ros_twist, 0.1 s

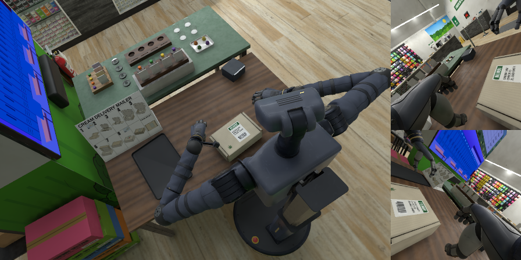R 423 -195 972, 32 28 -90, 69 58 43, 62, tips 15 9 124, 21 85 126, 4 85 125, -13 86 122, -27 88 109. L 455 148 975, 25 -17 -95, -78 54 -30, 62, tips 15 -8 124, 21 -85 125, 4 -86 125, -12 -86 122, -27 -88 110. Base. Camera -156 301 2111, 50 -9 -86, -49 -85 -19

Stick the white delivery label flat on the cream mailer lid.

finished: true
